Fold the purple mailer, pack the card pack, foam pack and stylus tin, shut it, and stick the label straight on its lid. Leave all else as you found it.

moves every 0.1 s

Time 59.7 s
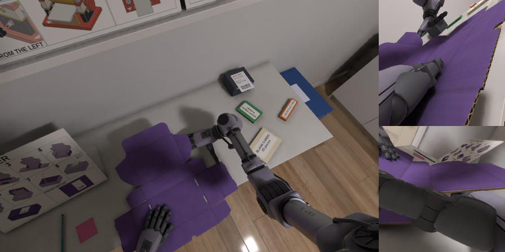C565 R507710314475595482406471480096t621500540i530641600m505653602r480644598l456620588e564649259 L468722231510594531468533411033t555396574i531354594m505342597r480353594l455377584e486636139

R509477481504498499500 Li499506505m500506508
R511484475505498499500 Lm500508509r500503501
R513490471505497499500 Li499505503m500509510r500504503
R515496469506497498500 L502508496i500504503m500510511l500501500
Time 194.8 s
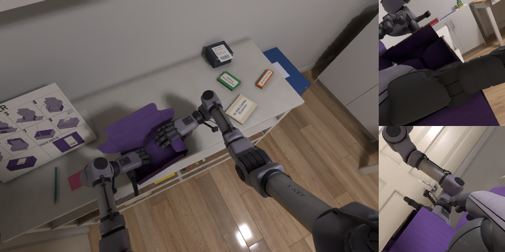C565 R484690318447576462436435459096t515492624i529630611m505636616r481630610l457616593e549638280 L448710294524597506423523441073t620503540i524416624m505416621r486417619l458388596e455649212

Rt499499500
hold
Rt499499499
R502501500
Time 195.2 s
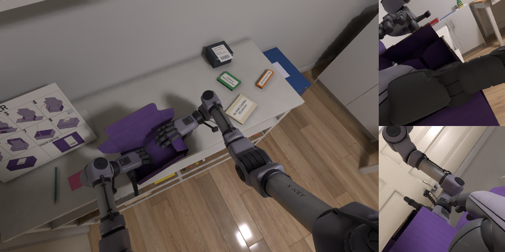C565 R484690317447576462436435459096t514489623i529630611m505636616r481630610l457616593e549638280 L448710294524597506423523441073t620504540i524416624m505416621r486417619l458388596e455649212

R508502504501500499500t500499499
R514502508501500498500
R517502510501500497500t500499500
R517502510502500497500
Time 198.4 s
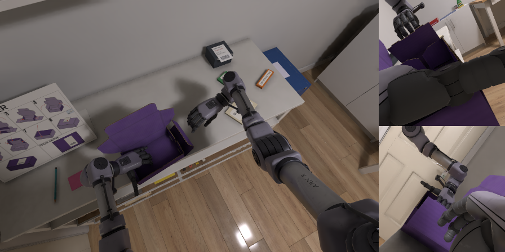C565 R512689336463589473425454453060t516509625i525593626m505575626r485589622l465582609e561632289 L448710294524597506423523441073t620504540i524416624m505416621r486417619l458388596e455649212

R493508495500501503500t499504500i499494499r501494499l501495500
R493508494500500503500t500506500i499491500r501491500l501496500
R493508495499500502500t500505500i499490500r501490500l501496500
R493508495499501502500t500504500i499489500r500495500
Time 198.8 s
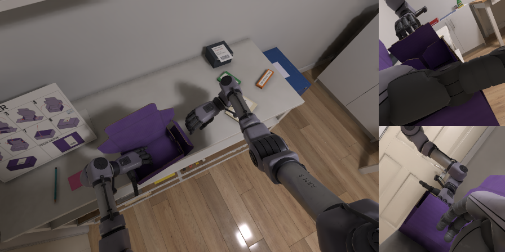C565 R508692334459587472426451454048t515516624i524582626m505575625r486579622l466576610e559633289 L448710294524597506423523441073t620504540i524416624m505416621r486417619l458388596e456649212

R493507495500501502500t500504500i500495500r500495500
R493507495500500503500i500496500
R490505493498500505500m500499500
R486502490496500506500t500508499i500495499m500498499
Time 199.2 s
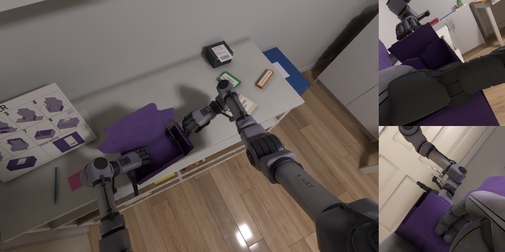C565 R503695331454584471429445455041t515519624i523576626m505574625r487575622l466576609e557632289 L448710294524597506423523441073t620504540i524416624m505415621r486417619l458388596e455649212

R485501489496500506500t500501500i500499500m500500499
R484500489497500506500t500499500i500499500m500501500
R484500489497500505500i500501500
R484500488496500505500t500498500
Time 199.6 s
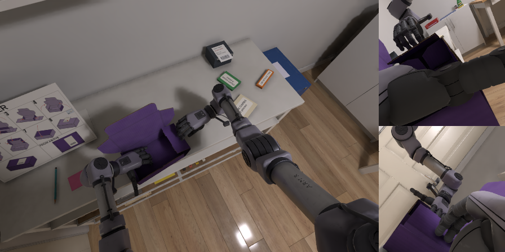C565 R495694326447578466434437458040t515520624i523574625m505574625r487575622l466576609e553632289 L448710294524597506423523441073t620503540i524416624m505416621r486417619l458388596e455649212

R484500488497500504500
R484499488498500503500
R484498488500500500500
R485496489503500496500
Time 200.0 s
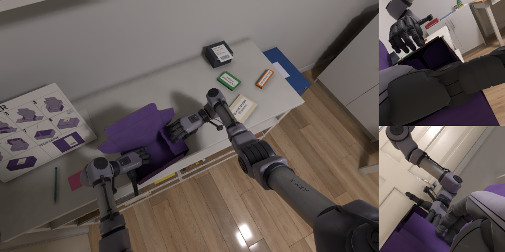C565 R488693321445576465436435459041t515519624i523575625m505575625r487575622l466576609e551635285 L448710294524597506423523441073t620504540i524416624m505416621r486417619l458388596e455649212

R484496488505500491500
R486497489506500489500
R490499492507501489500t500501500
R495501496507501490500t500502500
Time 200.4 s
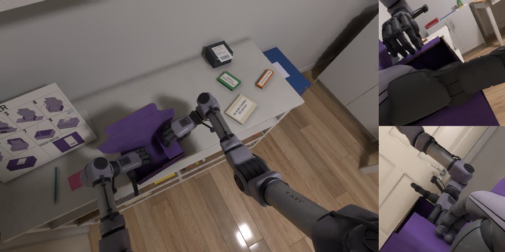C565 R483692318457586473427449455043t515517624i523575625m505575625r487575622l466576609e548642273 L448710294524597506423523441073t620503540i524416624m505416621r486417619l458388596e455649212

R499501498504500494500t500503500
hold
Rr500499500l500499500
Rt501507499i500498500m500498500r500495500l501496500
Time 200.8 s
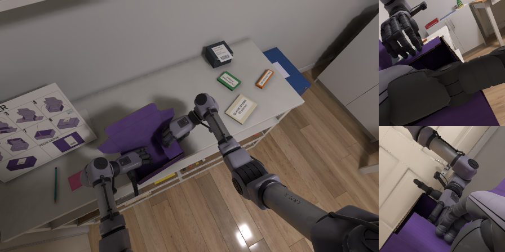C565 R483693318461589476425454453043t515517625i523575625m505575625r487575622l466575609e547643271 L448710294524597506423523441073t620504540i524416624m505416621r486417619l458388596e455649212

R501501499500500499500t501509499i500497500l501495500
R500502499502500496500r500496500
R498504498505500492500t501508499i500498500m500498499r500497500l501497500
R497505497507500489500t501506499
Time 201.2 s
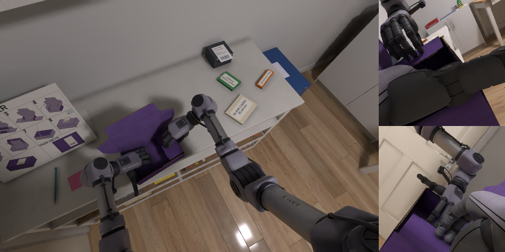C565 R483694318469593481421463451038t515520624i523571625m505573625r487569622l467570610e545643270 L448710294524597506423523441073t620504540i524416624m505416621r486417619l458388596e455649212

R497506496507500488500t500503500i500501500m500499500
R497509496507500489500t500502500
R498513497506500489500t500501500
R499515498505500491500i500501500
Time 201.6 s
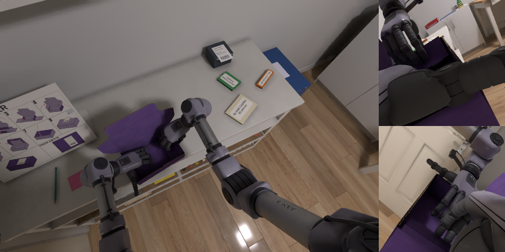C565 R482698318485598490416482448039t515519624i523573625m505573625r487569622l467569610e538644265 L448710294524597506423523441073t620504540i524416624m505416621r486417619l458388596e455649212

R500516498505499493500
R501512498503499495500t500502500
R501505499501500498500i500501500m500501500
Rt500501500
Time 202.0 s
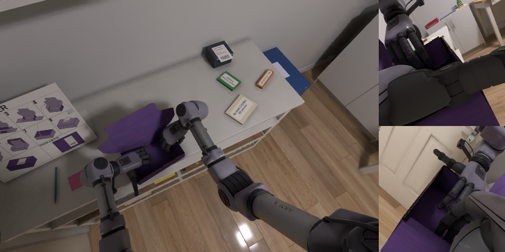C565 R482701318490599494416488447040t515518624i523574625m505573625r487569622l467569610e536643264 L448710294524597506423523441073t620504540i524416624m505416621r486417619l458388596e455649212

hold
hold
R502503500500500499500t500504499i500499500m500499500
R502504502t501515497i499493499m500496499r500498500
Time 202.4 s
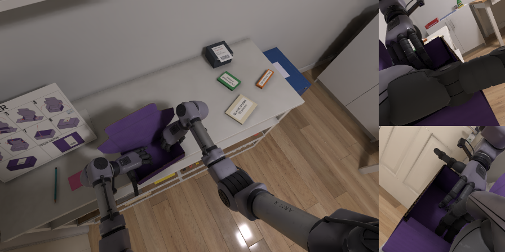C565 R483702318490599494416488447040t515519624i523574625m505573625r487569622l467569610e536643264 L448710294524597506423523441073t620503540i524416624m505416621r486417619l458388596e455649212

R501505503500500499500t502518497i499492499m500495499
R501504503501500498500t501518497i499492499m500496499l500499500
R500504502t501516497i499493499m500496500r500496499l500498500
R499504501501500499500t500515496i499492498m500495499r500496499l501497500
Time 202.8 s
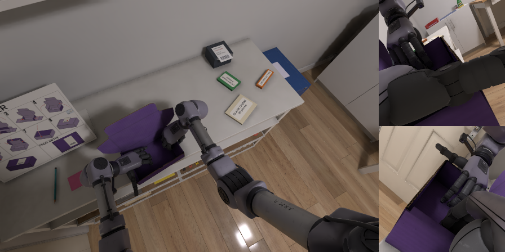C565 R484703320493600495416491447022t516529623i522565624m505567624r488566621l468568610e535642265 L448710294524597506423523441073t620504540i524416624m505416621r486417619l458388596e455649212

R499504501t500516495i499492498m500495499l501496500
R498505501501500499500t500516495i499493498m500496499l501496500
R498505502t500517495i500494499m500497500r500499500
R497505501500500500500t500516495i500494499m500497500r500499500
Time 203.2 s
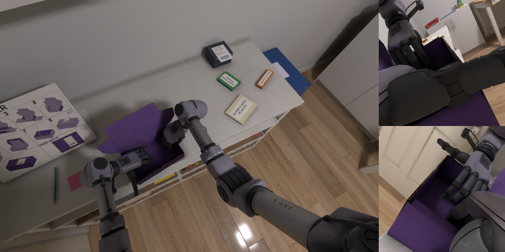C565 R484705321495600496415493447012t517534622i522560623m505563623r488564621l468564610e535642266 L448710294524597506423523441072t620503540i524416624m505416621r486418619l458388596e455649212

R497505501501500499500t499517495i500494499m500497500r500499500l500498500
R497504501t499518494i499492498m500496499r500498500l501498500
R497503500499500501500t500519493i499491497m500495499l501497500
R498502500498500504500t500520493i499490497m500495499r500498500
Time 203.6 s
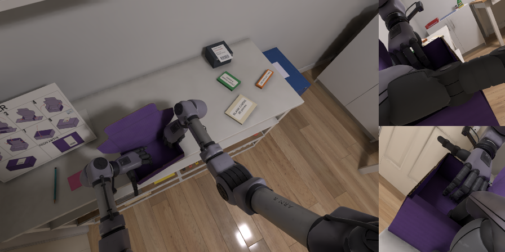C565 R484706322495600496415493447007t516537622i521558623m505559623r488562621l469561610e534641268 L448710294524597506423523440072t620504540i524416624m505416621r486418619l458388596e455649212

R498501500498500505500t500520492r500498500l500498500
R498501500497500505500t500522491i499489496m500494498l500497499
R498501500496500506500i499488496r500498499l500496499
R498501500496500507500t501523490i499488495r500497499l500497499
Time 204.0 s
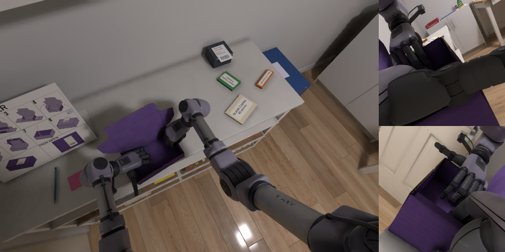C565 R485706322488599491416485447004t516539622i521557624m505558624r488560620l469560609e537640270 L448710294524597506423523440072t620504540i524416624m505416621r486418619l458388596e455649212

R498500500497500507500m500494497
R498500500497501507500r500499500l500497499
R498500500497501506500r500499500l500497499
R498500500r500498500l500497499
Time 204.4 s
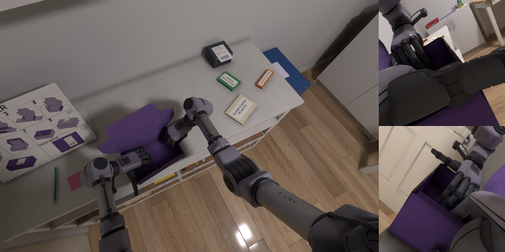C565 R485706322481597487418477448004t516539622i521557624m505558624r488560621l469562609e539640273 L448710294524597506423523440072t620504540i524416624m505416621r486418619l458388596e455649212

R497501500501500500500t501522490l500497499
R496502499503501496500r500497499l500497499
R496503498505501492500
R495505498507501490500
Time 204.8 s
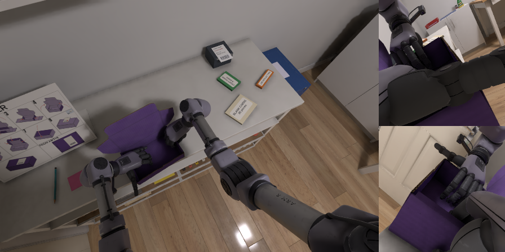C565 R485706322490599492416487447004t516539621i521557624m505558624r488559621l469561609e537640271 L448710294524597506423523440073t620504540i524416624m505416621r486418619l458388596e455649212

R496506498507500491500t500521491m500493497l500499500
R496507498505500493500t503523489m500495498
R497507499503501496500
R498506499501501498500
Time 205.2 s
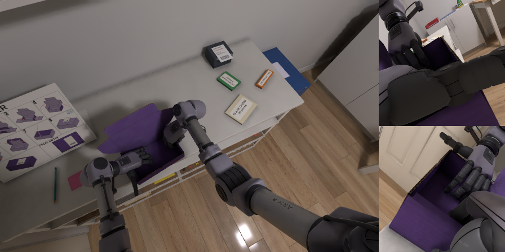C565 R484706322498600499415498447004t516539621i521557623m505558623r488559621l469560609e533641267 L448710294524597506423523440072t620503540i524416624m505416621r486418619l458388596e455649212

hold
R498506499500500500500
hold
Rt502518493i499492497m500496499
R498505498t500506498i500497499m500499500r500499500
Rt500499500i500501500m500501500r500501500
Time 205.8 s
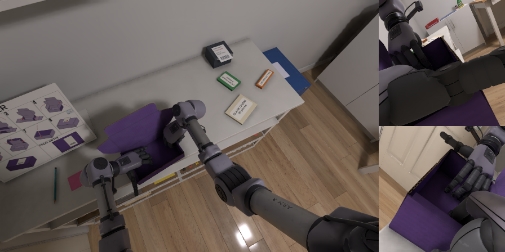C565 R484706322499600499415498447005t517538622i521558623m505559624r488559621l469560609e533641267 L448710294524597506423523441072t620504540i524416624m505416621r486418619l458388596e455649212

R499503499499501501500l500501500
Rt500501499i500501500m500501500r500502500l500502500
R501499499t500501499i500501500m500501500
R501498499500500501500t500500499i500502500m500503500r500503500l499503500
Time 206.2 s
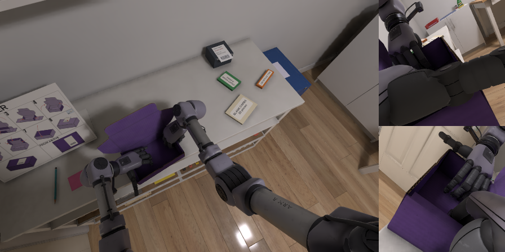C565 R484706322497600498415497447011t516534622i522560624m505561624r488561621l469562609e533641267 L448710294524597506423523441073t620504540i524416624m505416621r486417619l458388596e455649212

R500497500504499504500i500502500
R500497502509499507500m500502499
R500497502512500509500
R500496503514500511500
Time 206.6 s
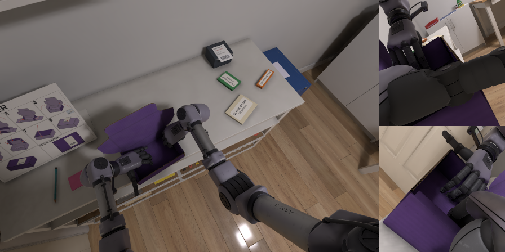C565 R483705323488599510416495446015t516534622i522563624m505564623r488564621l468564609e536644262 L448710294524597506423523441073t620503540i524416624m505415621r486417619l458388596e456649212

R500496503514500511500t500502499m500499500
R500496503515500511500t499497502i500502501m500503502r500500501
R500496503515500510500t499501501i500499500m500502501r500498501l500498500
R500497503515500510500t500507499i500496499m500500501
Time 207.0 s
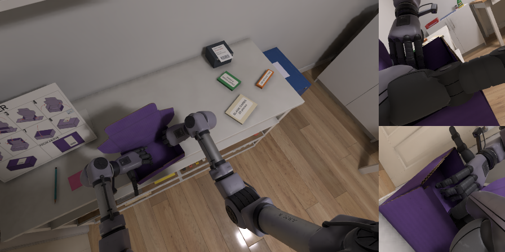C565 R481702326471590533417493445017t516533623i522565625m505566624r488563622l469563609e541649253 L448710294524597506423523441073t620504540i524416624m505415621r486417619l458388596e455649213

R500499503515500510500t499495502i500501501m500500501r500503500l499503500
R500500502516500509500t499493502
R499500503516501509500t499491502
R499500502515501509500t500497500
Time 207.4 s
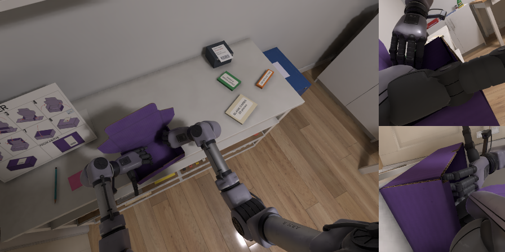C565 R480701328459575553417495444025t515527625i522568626m505566626r488566622l468567609e546651245 L448710294524597506423523441073t620503540i524416624m505415621r486417619l458388596e456649212

R500500502515501509500i500499499
R500501502515501509500i500498499
R501503502512501507500
R501504501508500504500i500497499
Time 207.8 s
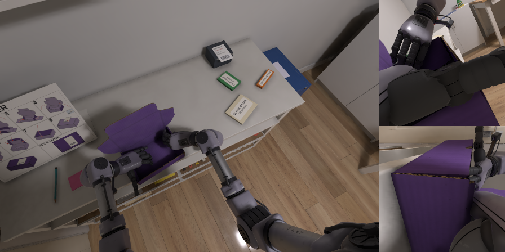C565 R479701329452558566417496444025t515527624i522568626m505566625r488566622l468567609e550653240 L448710294524597506423523441073t620504540i524416624m505415621r486417619l458388596e456649213

R501506501504500502500
R502509500i500497499
R502510499i500497500
R503512499
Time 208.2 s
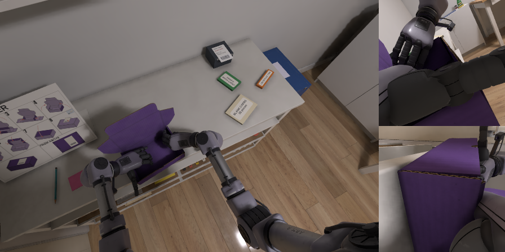C565 R479703330452557567417496445024t515527624i522566625m505566625r488566622l468567609e550653240 L448710294524597506423523441073t620504540i524416624m505415621r486417619l458388596e456649212

R503512499
hold
hold
hold
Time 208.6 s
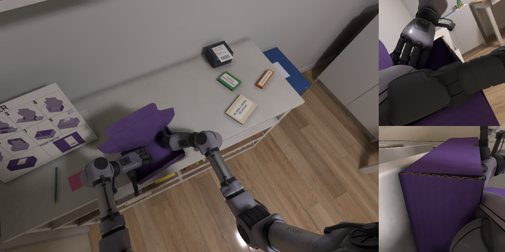C565 R479703330454559566416496445023t515527624i522565625m505566625r488566622l468567609e549653240 L448710294524597506423523441073t620504540i524416624m505415621r486417619l458388596e456649212

hold
Rt500503500i500499500m500496500r500497500l500498500
Rt500505500m500495500r500495500l501496500
Ri500499500m500494500r500495500
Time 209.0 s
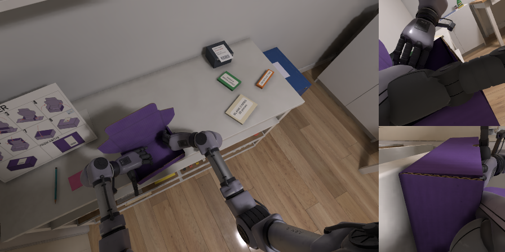C565 R479703330454559566416496445018t515531624i522565626m505563626r488563622l468564609e549653240 L448710294524597506423523441073t620504540i524416624m505415621r486417619l458388596e456649212

Rt500504500i500500499m500499500r500495500l501496500
Rt500504500i500500499m500500499r500495500l501496500
Rt500504500r500495500
Rt500502499m500497499r500499499
Rt501510496i500495499m500495498r500498499l500499500
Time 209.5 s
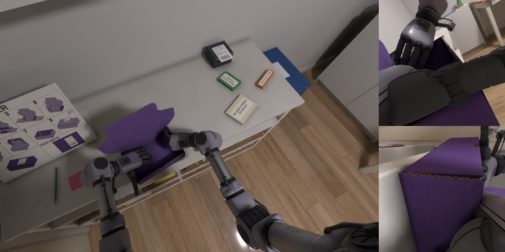C565 R479703330454559566416496445016t515533625i522565625m505563625r488559623l469560609e549653240 L448710294524597506423523441073t620503540i524415624m505415621r486417619l458388596e456649212

Rt502518493i499491498m500493498r500497499
Rt502520493i499490498m500493498r500497499
Rr500496499
Rt502519493m500493497
Lm500500501
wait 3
R504507500
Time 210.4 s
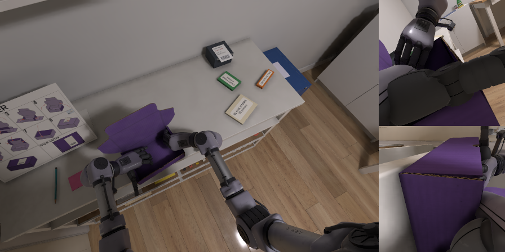C565 R479703330454559566416496445012t515535624i522563625m505561625r488559622l469559609e549653240 L448710294524597506423523441073t620504540i524415624m505415621r486417619l458388596e456649212

hold
hold
R504507500503498503500t503523491i499490496m500492497r500495498
R504506500502498504500t504529487i499486495m500490496
R504505500501498505500t504530486
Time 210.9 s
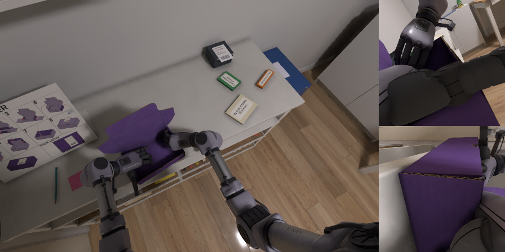C565 R479703330454559566416495446011t515535624i522562624m505561625r488559622l469559609e550653240 L448710294524597506423523441073t620503540i524415624m505415621r486417619l458388596e456649212

R504505500501498506500t504531486i499485495m500489496l500499500
R504504500501498507500t504531485i499486495m500490496
R504503500501498507500i499487495r500494498
R504502501501497507500
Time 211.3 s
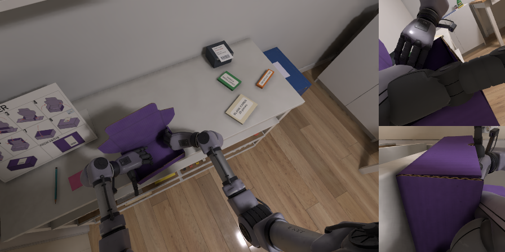C565 R479703330452559565416490447010t515535624i522560624m505560626r488559622l470558609e551653241 L448710294524597506423523441074t620504540i524415624m505415621r486416619l458388596e456649213

R504501501500496508500
R504500501500496508500 Li500501500
R504500501501497507500i499490496
R504499501502497507500
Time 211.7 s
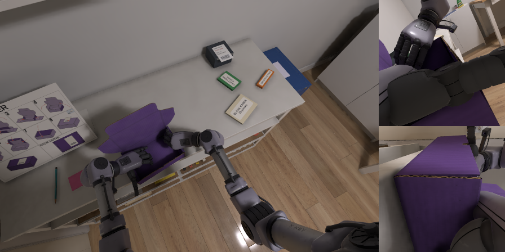C565 R479703330449558563416483448009t515535624i521558624m505559625r488560623l470558609e553653243 L448710294524597506423523441074t620503540i524415624m505415621r486416619l458388596e456649213

R504499500501496506500 Lr500501500
R504499500502496505500i499492497r501492497
hold
Rr501491496 Li500500501
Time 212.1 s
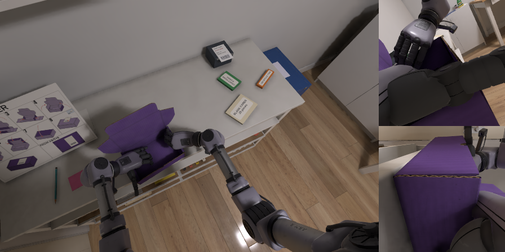C565 R479703330447558562417481447008t515535624i521558623m505559625r488560623l470558609e554653243 L448710294524597506423522440074t620503540i524414624m505414621r486416619l458388596e456649213

hold
R503500500502497504500
R504500500502497505500 Li500501500
R504500501501497506500t504532485r501492497
R505500501500498507500
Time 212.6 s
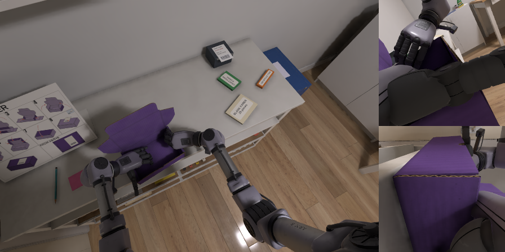C565 R479703330446558561418478448008t515535624i521558623m505559625r488561623l470558609e555653244 L448710294524597506423522440074t620504540i524414623m505414620r486416619l458388596e456649213

R505499501500498508500 Lm500501501
R506499502500497508500i500493498r501490496
R506499502501497508500i500494498 Li500501501
R505499501501497508500
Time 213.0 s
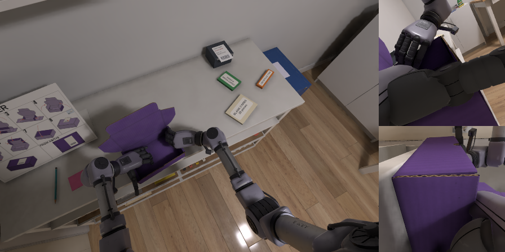C565 R480702330443556560419472449007t514536624i521557623m505559625r488562623l470558609e557653246 L448710295523597506423522440076t620503540i524412624m505412620r486414619l458388596e456649213

R504500500501497507500 Lr500502500
R502501499501498505500t505530485i500496498r501488495
R502501498i500497499
hold
Lr500502501
Lm500503501
